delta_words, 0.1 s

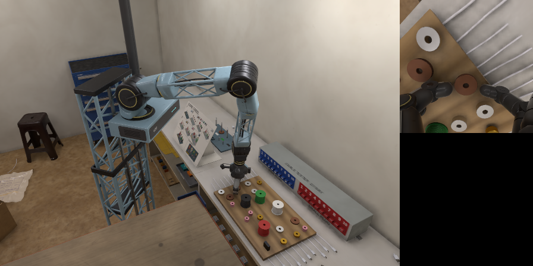R 188 1129 1204, -1 100 0, 27 0 96, 48, tips 0 -37 158, 30 125 157, 0 34 160, -30 125 157. Base. Camera 1156, -1 53 85, 100 2 0

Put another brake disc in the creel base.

R right 0 close 9t500503500i500500500m500495500r500500501 B500500500
